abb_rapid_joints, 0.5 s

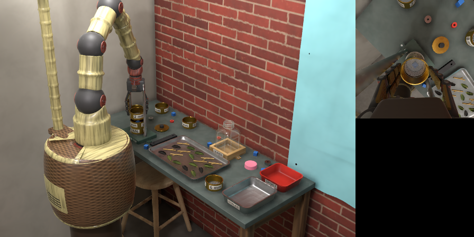R joints -29 14 36 100 0 30 -19, 470 247 908, 1 0 -100, 75 -66 0, 79. Torso joints 259. Base. Camera -989 -1632 2046, 61 65 -45, 73 -68 0
MoveAbsJ [-29.3,13.8,35.5,99.9,-0.2,30.1,-19.0], vmax, fine, tool0;
g_MoveTo 79.1;
Set_torso [259.1];
Set_base [0.0,0.0,0.0];

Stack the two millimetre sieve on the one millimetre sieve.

MoveAbsJ [-29.1,13.9,35.7,100.0,-0.3,29.8,-19.1], vmax, fine, tool0;
g_MoveTo 67.8;
Set_base [0.0,0.1,0.0];
